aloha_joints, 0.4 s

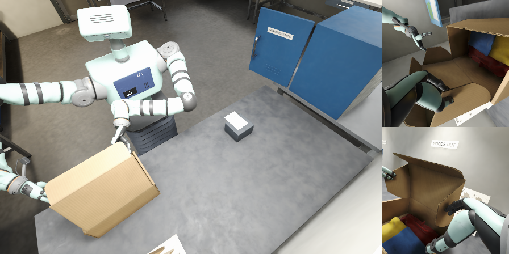R joints 1 125 -43 98 16 61 78, 371 -474 227, 10 57 -82, 94 22 26, 75, tips 13 -4 104, 17 83 105, 3 83 105. L joints 85 4 -72 109 46 -111 50, 386 -188 250, 86 15 -48, -19 98 -5, 0, tips 13 -33 103, 18 -43 105, 3 -44 104. Torso joints 294. Base. Camera 884 -138 925, -54 28 -79, 54 84 -7
[1.484, 0.064, -1.255, 1.895, 0.802, -1.945, 0.868, 0.00, 0.013, -0.033, 0.103, 0.018, -0.043, 0.105, 0.003, -0.044, 0.104, 0.023, 2.183, -0.750, 1.702, 0.283, 1.062, 1.358, 0.93, 0.013, -0.004, 0.104, 0.017, 0.083, 0.105, 0.003, 0.083, 0.105, 0.294, 0.000, 0.000, 0.000]

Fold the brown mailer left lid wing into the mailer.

[1.461, 0.035, -1.336, 1.903, 0.708, -2.004, 0.912, 0.00, 0.016, -0.056, 0.092, 0.015, -0.025, 0.095, 0.004, -0.040, 0.102, 0.025, 2.174, -0.781, 1.714, 0.294, 1.064, 1.318, 0.93, 0.013, -0.004, 0.104, 0.017, 0.083, 0.105, 0.003, 0.083, 0.105, 0.294, 0.000, 0.000, 0.000]
